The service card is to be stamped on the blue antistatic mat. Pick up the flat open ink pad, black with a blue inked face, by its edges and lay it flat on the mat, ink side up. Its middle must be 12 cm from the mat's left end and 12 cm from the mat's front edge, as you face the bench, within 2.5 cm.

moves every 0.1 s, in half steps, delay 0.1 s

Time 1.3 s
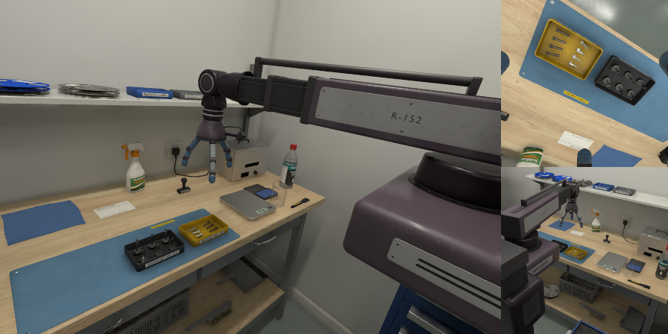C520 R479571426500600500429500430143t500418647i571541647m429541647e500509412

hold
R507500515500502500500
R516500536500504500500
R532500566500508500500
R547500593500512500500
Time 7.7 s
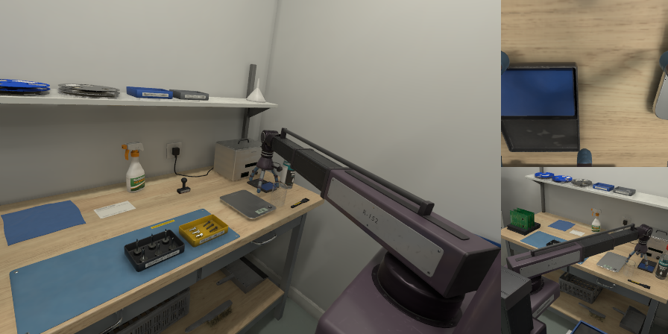C520 R535628538500600500404500474143t500418647i571541647m429541647e543567515

R506500543
R509500585
R514500622500498500500
R513500628
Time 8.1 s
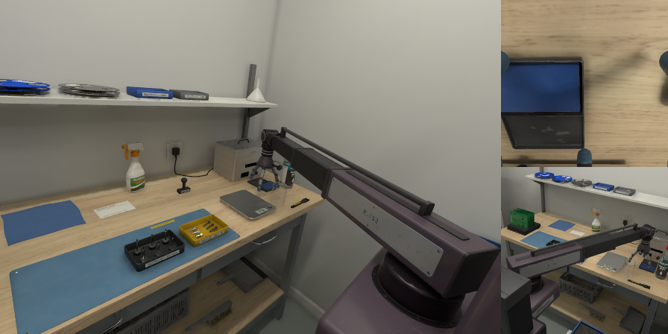C520 R536628551500600500404500473143t500418647i571541647m429541647e543567524

R510500596
hold
hold
hold
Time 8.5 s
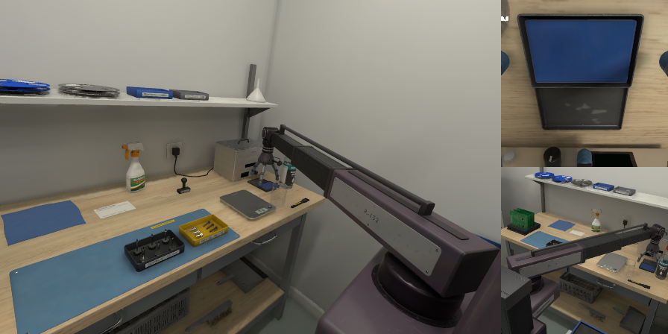C520 R537628560500600499404500473143t500418647i571541647m429541647e544567536

hold
hold
R500510500e498510500
R498524500e498524500
R498540500e498540500
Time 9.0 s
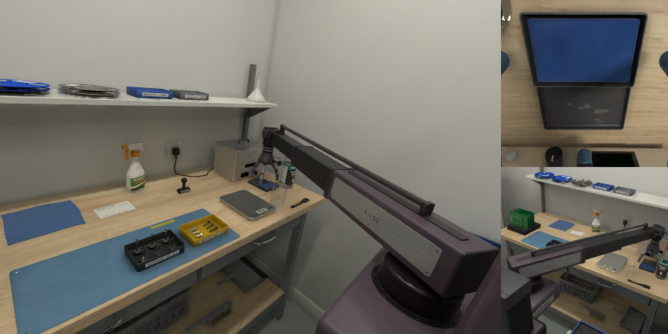C520 R537629560500600500404500473143t500418647i571541647m429541647e544568536

R500544500e498544500
R500536500e498536500
hold
hold
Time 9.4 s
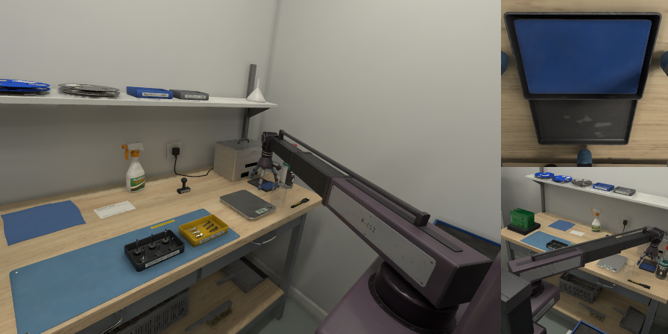C520 R537635560500600500404500473143t500418647i571541647m429541647e544574536

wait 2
Rt500503500i498499500m502499500
Rt500508500i493496500m507496500
Rt500512500i490494500m510494500
Rt500511500i490495500m510495500
Rt500500501i498499501m502499501
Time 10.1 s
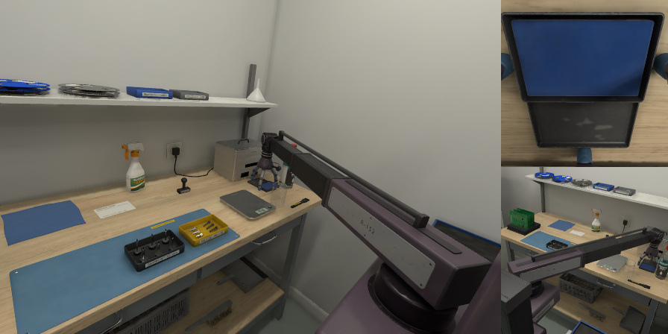C520 R537635560500600500404500473127t500429647i562536647m438536647e544574536

Rt500502501i494497502m506497502
Rt500506502i489493503m510494503
Rm511494502
Rt500508501i488493502m512493502
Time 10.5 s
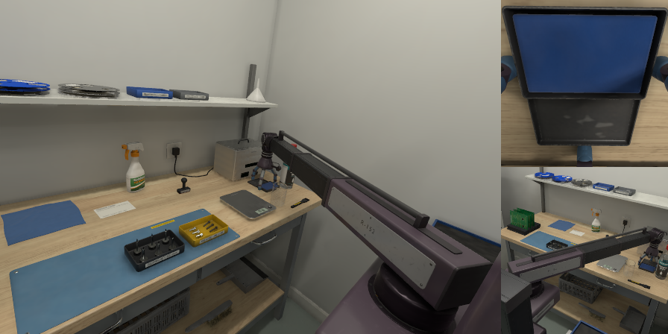C520 R537635560499600500404499473125t500430648i561536648m439535648e544574536

Rt500508501
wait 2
R500496502
R500484502e498484500
R500466502e498466500
R500446500e498452500
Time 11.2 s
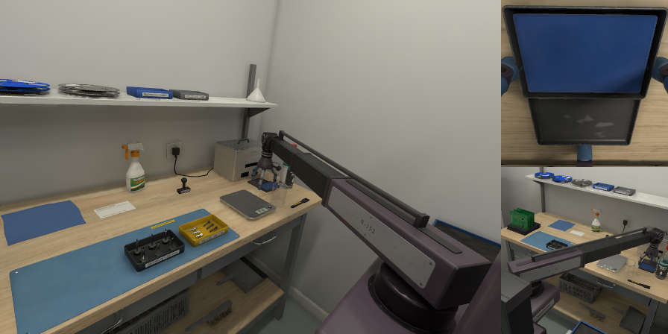C520 R537634560500600500404499473124t500430648i560536648m440535648e544572536

R500430500e498442498
R500426500e498440498
R500426500e498438498
R500430500e500438498
